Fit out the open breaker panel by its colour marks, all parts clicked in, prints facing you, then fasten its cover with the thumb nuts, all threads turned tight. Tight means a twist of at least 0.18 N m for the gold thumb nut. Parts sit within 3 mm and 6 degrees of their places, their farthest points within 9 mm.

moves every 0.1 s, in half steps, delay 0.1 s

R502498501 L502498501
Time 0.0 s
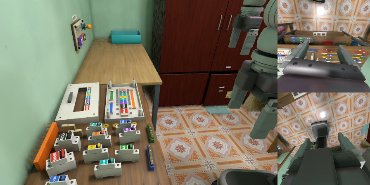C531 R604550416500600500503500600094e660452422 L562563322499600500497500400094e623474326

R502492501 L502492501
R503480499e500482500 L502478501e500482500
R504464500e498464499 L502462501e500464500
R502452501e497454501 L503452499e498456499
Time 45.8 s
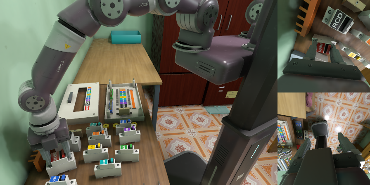C531 R583538505500600500589500546094e616440460 L438611330501600500590499543044e480505355

L508422514
L518408529500502500500
L531412550500506500500
L542428571500508500500
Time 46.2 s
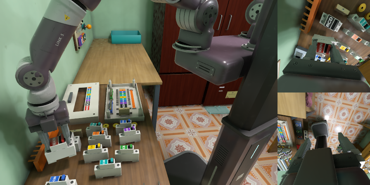C531 R583538505500600500589500546094e616440460 L441595336500600500591500541044e483487359

L549454586501510498500
L553476595501512498500
L556490599501512498500
L557494597501512498500
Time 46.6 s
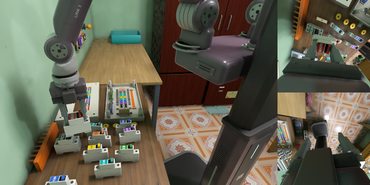C531 R583538505500600500589500546094e616440460 L451589355500600499594501534044e487474370

L557496597501510498500
L557498597501510498500
L559498598503512499500
L559498598503512499500
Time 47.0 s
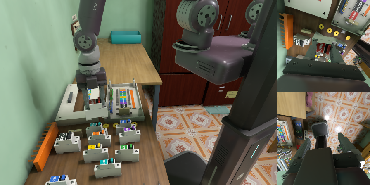C531 R583538505500600500589500546094e616440460 L463589376500600500597500526044e490468382

L557498597501512498500
L557500597501512498500
L557508597500512500500
L555522592502510501500
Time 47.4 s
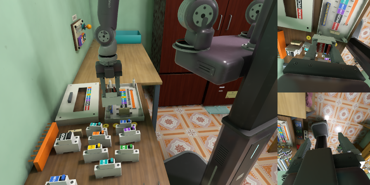C531 R583538505500600500589500546094e615440460 L474590396500600499598500518044e492466396

L547544578503508499500
L536562558501506498500
Re499500502 L522562534500504500500e492560534
Re498500503 L510546515e505548515
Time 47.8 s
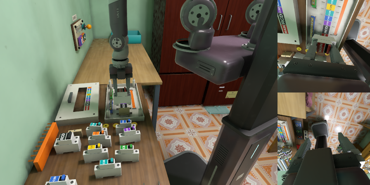C531 R583538505500600500589500546094e615439460 L481602409501600500599499513044e489476408

L505522503e505526503
Le502510501
hold
hold
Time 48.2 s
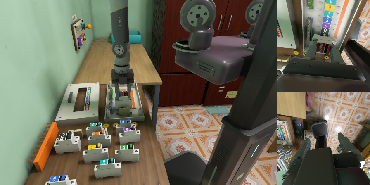C531 R583538505500600500589500546094e615440460 L482605410500600500599500513044e490479408

Re500498500 L502506489500502500500e503508490
Re499498502 L504514481e506518482
Re500498500 L505520484e504524486
Re499500502 L505522491e501526494
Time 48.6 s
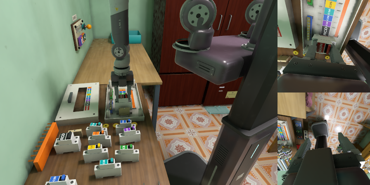C531 R583538505500600500589500546094e615439460 L482608407500600500599500512044e491482406

L505522496e497524498
Re501500498 L503520499e500522500
Re500498500 L502518501e503520499
L500520500e497522501
